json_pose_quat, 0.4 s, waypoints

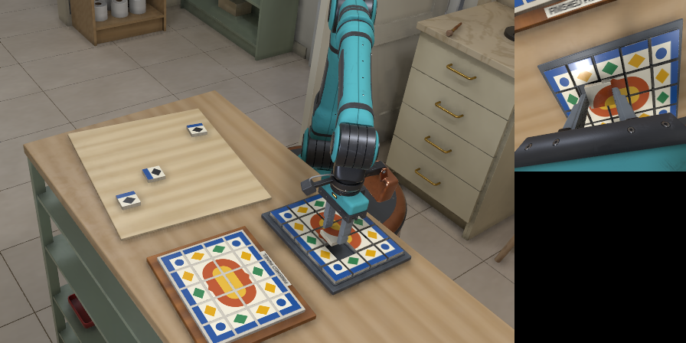R 634 452 925, 0 0 -100, -27 -96 0, 44. Camera 1524 989 1824, -60 -53 -60, -71 70 9
{"arm": {"position": [0.634, 0.452, 0.925], "rotation": [0.002, 0.991, -0.137, 0.002], "gripper": 0.044}}

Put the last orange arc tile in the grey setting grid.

{"arm": {"position": [0.632, 0.474, 0.915], "rotation": [0.000, 0.994, -0.110, 0.001], "gripper": 0.035}}
